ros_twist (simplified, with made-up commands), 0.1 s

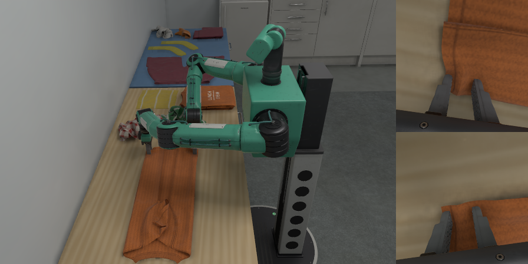R 378 -171 796, 0 0 -100, 1 100 0, 28. L 617 -175 797, 1 -1 -100, 0 100 -1, 27. Base. Camera 300 1268 1896, 3 -82 -57, -100 -2 -3

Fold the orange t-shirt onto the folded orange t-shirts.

right_twist: {linear: {x: 0.001, y: 0.016, z: 0.001}, angular: {x: 0.00, y: -0.02, z: 0.00}}
right_gripper: {position: 0.021}
left_twist: {linear: {x: 0.000, y: 0.016, z: 0.000}, angular: {x: 0.04, y: 0.00, z: 0.00}}
left_gripper: {position: 0.022}
cmd_vel: {linear: {x: 0.000, y: 0.000}, angular: {z: 0.00}}
